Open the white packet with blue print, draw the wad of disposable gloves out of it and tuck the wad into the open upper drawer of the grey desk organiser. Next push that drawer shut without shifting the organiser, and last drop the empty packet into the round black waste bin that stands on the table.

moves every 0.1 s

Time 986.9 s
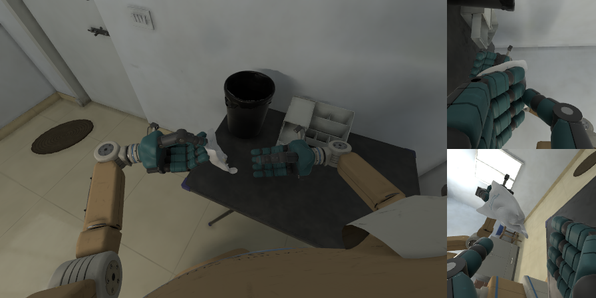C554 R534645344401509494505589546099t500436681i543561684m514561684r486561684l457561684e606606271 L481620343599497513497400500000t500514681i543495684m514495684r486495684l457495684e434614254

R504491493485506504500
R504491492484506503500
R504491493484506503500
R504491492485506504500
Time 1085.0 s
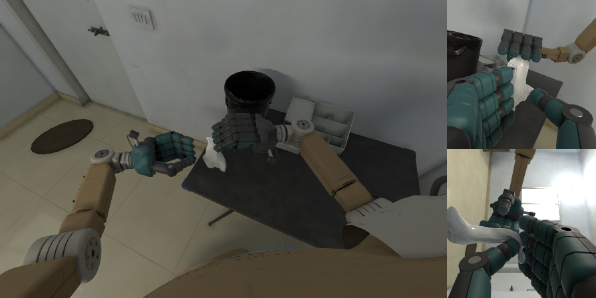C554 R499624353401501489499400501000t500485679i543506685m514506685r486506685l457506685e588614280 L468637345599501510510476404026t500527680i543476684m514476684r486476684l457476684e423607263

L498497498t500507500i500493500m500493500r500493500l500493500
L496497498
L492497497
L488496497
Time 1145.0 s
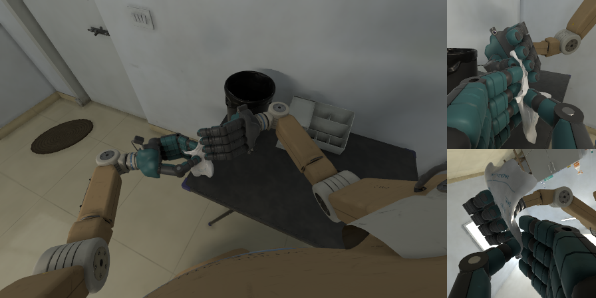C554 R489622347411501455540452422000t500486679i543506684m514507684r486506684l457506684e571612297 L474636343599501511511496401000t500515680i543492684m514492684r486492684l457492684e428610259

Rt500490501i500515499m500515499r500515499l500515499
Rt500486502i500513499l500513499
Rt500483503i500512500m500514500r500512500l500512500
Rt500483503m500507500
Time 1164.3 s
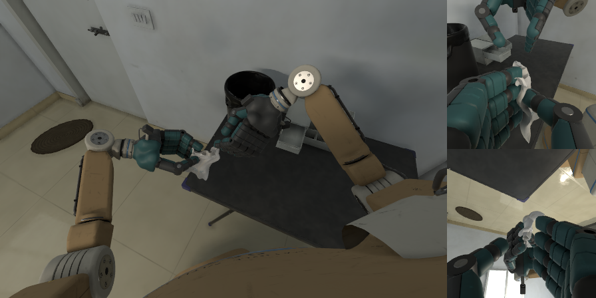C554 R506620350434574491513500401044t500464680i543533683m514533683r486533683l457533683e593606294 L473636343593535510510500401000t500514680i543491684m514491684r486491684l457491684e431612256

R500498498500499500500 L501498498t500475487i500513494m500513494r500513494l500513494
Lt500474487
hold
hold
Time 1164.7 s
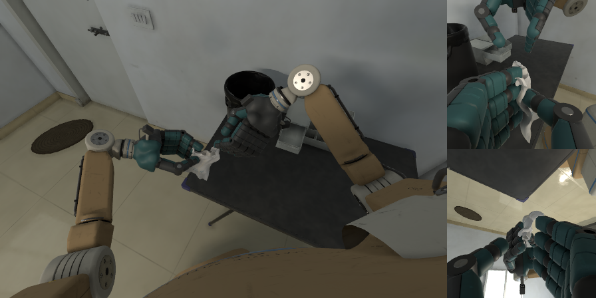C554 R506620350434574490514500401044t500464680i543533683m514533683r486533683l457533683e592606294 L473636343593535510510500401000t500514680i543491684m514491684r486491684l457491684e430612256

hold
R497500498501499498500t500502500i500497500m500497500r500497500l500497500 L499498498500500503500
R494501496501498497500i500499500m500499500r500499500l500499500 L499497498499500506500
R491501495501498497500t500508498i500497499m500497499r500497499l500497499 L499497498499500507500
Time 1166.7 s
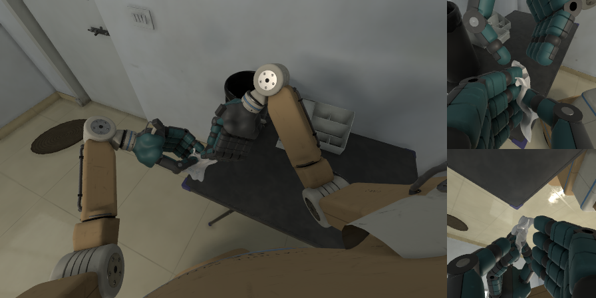C554 R495625345448584485527500404038t500467680i543531683m514531683r486531683l457531683e565614295 L472635343583555509511500401000t500513680i543491684m514491684r486491684l457491684e435612257

hold
hold
R498501498t500501500i500499500m500499500r500499500l500499500
R496504498
R495505498
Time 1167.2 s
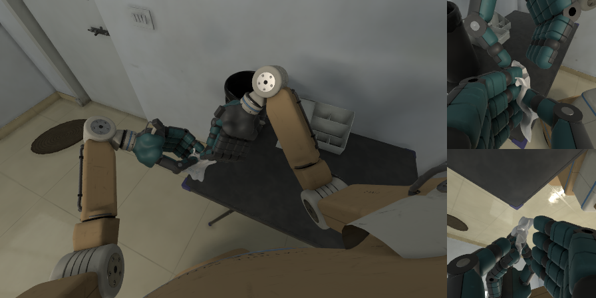C554 R494627345448584485527500404037t500467680i543530683m514530683r486530683l457530683e564614294 L472635343583555509511500401000t500513680i543491684m514491684r486491684l457491684e435612257

R495504498
R495504498
R495504498
R496505498
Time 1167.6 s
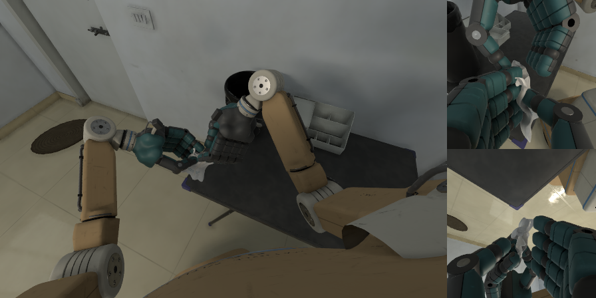C554 R492630345448584485527500404036t500468680i543530683m514530683r486530683l457530683e562615292 L472635343583555509511500401000t500513680i543491684m514491684r486491684l457491684e435612257

R496505498
R495504497
R495503498
hold
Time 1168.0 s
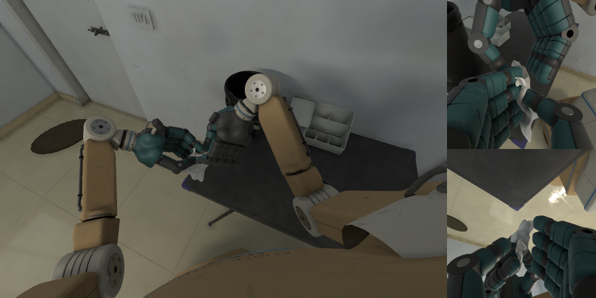C554 R490632345448584485527500404036t500468680i543530683m514530683r486530683l457530683e559616291 L472635343583555509511500401000t500513680i543491684m514491684r486491684l457491684e435612257

hold
hold
R499499498t500505500i500495500m500495500r500495500l500495500
hold
Rt500505500i500495500m500495500r500495500l500495500
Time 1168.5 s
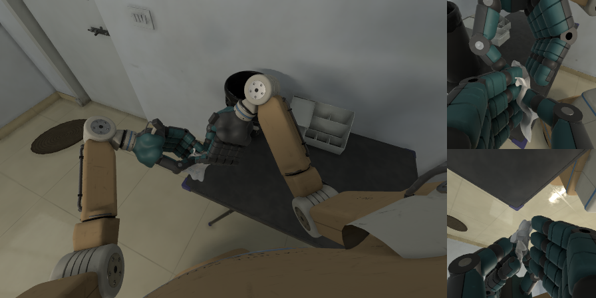C554 R490632344448584485527500404029t500471680i543526683m514526683r486526683l457526683e559617290 L472635343583555509511500401000t500513680i543491684m514491684r486491684l457491684e435612257

Rt500505500i500495500m500495500r500495500l500495500
Rt500505500i500495500m500495500r500495500l500495500
Rt500505500i500495500m500495500r500495500l500495500
Rt500505500i500495500m500495500r500495500l500495500
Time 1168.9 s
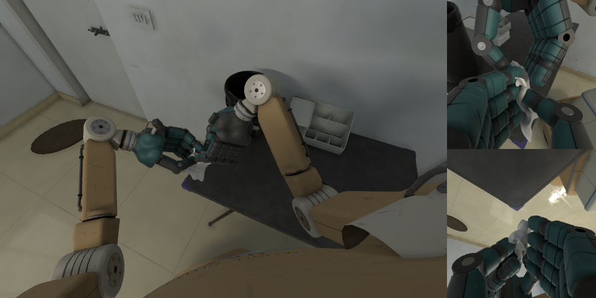C554 R490632344448584485527500404019t500476680i543520683m514520683r486520683l457520683e559617290 L472635343583555509511500401000t500513680i543491684m514491684r486491684l457491684e435612257

Rt500505500i500495500m500495500r500495500l500495500
Rt500505500i500495500m500495500r500495500l500495500
Rt500505500i500495500m500495500r500495500l500495500
Rt500505500i500495500m500495500r500495500l500495500
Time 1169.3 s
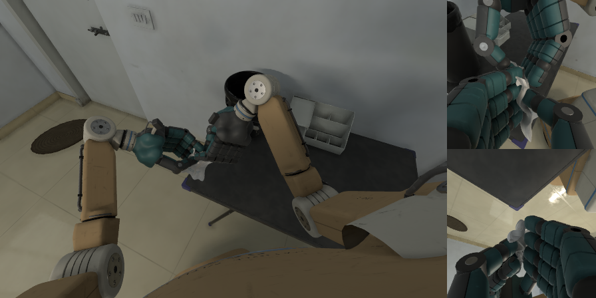C554 R490632344448584485527500404008t500481680i543514683m514514683r486514683l457514683e559617290 L472635343583555509511500401000t500513680i543491684m514491684r486491684l457491684e435612257

Rt500505500i500495500m500495500r500495500l500495500
Rt500505500i500495500m500495500r500495500l500495500
Rt500505500i500495500m500495500r500495500l500495500
Rt500505500i500495500m500495500r500495500l500495500
Rt500505500i500495500m500495500r500495500l500495500
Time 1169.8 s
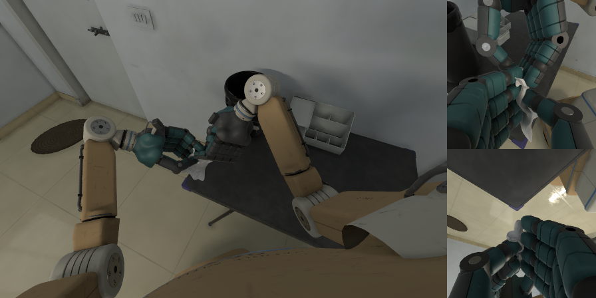C554 R490632344448584485527500404000t500484681i543509684m514509684r486509684l457509684e559617290 L472635343583555509511500401000t500513680i543491684m514491684r486491684l457491684e435612257

Rt500501500i500494500m500499500r500494500l500494500
Rt500512495i500495498m500495498r500495498l500495498
Rt500523489i500490495m500490495r500490495l500490495
Rt500531483i500487493m500487493r500487493l500487493
R499498499t500530484i500487494m500487494r500487494l500487494
hold
R499498498
R499498498
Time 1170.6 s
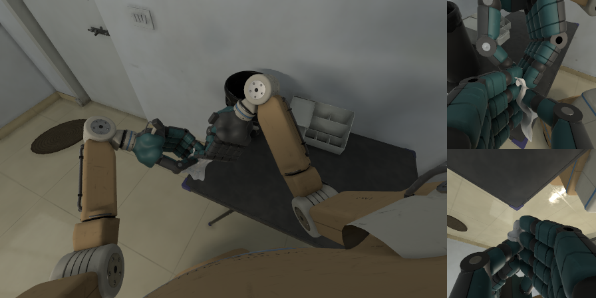C554 R490632344448584485527500404000t500485681i543507684m514507684r486507684l457507684e558616290 L472635343583555509511500401000t500513680i543491684m514491684r486491684l457491684e435612257

hold
R499498499
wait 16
R501496499
R502495499
R503493500
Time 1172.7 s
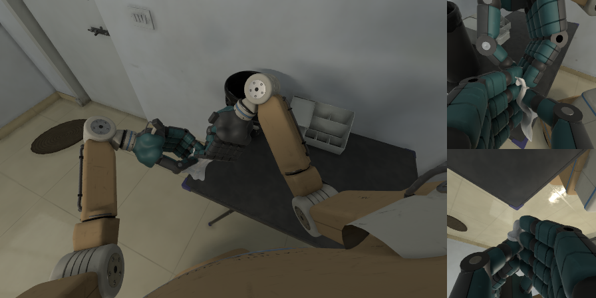C554 R490631344448584485527500404000t500485681i543507684m514507684r486507684l457507684e559616291 L472635343583555509511500401000t500513680i543491684m514491684r486491684l457491684e435612257

R503493500
R503495500
hold
hold
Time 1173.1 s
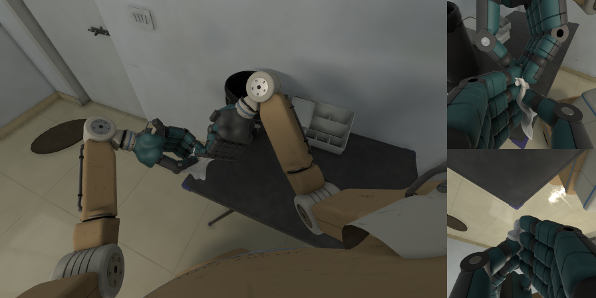C554 R491630345448584485527499404000t500485681i543507684m514507684r486507684l457507684e560616292 L472635343583555509511500401000t500513680i543491684m514491684r486491684l457491684e435612257

hold
hold
L499499498
hold
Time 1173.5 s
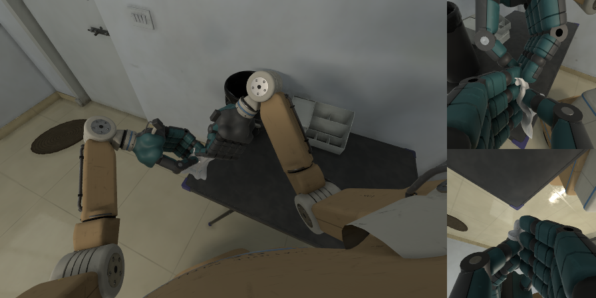C554 R491630345448584485527500404000t500485681i543507684m514507684r486507684l457507684e560616292 L472635343583555509511500401000t500513680i543491684m514491684r486491684l457491684e435612257

hold
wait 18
R498500498
R497501498
R498501498
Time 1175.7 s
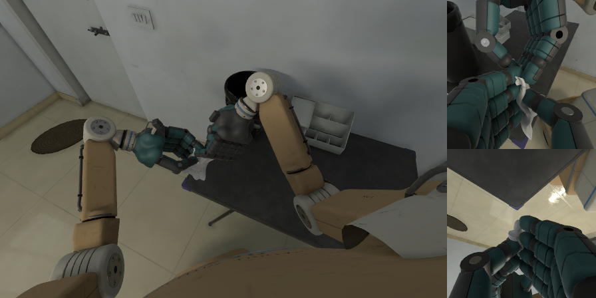C554 R491631345448584485527500404000t500485681i543507684m514507684r486507684l457507684e559616291 L472635342583555509511500401000t500513680i543491684m514491684r486491684l457491684e435612257

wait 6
Li500513494l500513494
Lt500480489i500509495m500509495r500509495l500509495
Lt500495496i500498498m500498498r500498498l500498498
Lt500510500i500487499m500487499r500487499l500487499
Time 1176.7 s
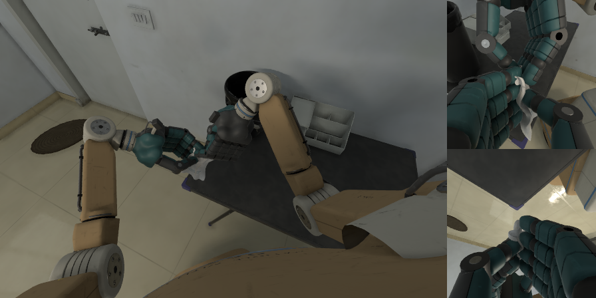C554 R491631345448584485527500404000t500485681i543507684m514507684r486507684l457507684e559616291 L472635342583555509511500401000t500513679i543490684m514490684r486490684l457490684e435612257

Lt500515501i500486500m500485500r500485500l500486500
Lt500517502m500486500r500486500
Lt500510501m500494500r500494500
Li500498500m500498500r500498500l500498500
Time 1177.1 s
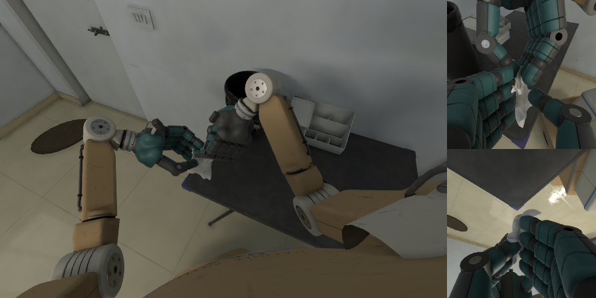C554 R491631345448584485527500404000t500485681i543507684m514507684r486507684l457507684e559616291 L472635342583555509511500401025t500526680i543476683m514476683r486476683l457476683e435612257

hold
hold
hold
hold
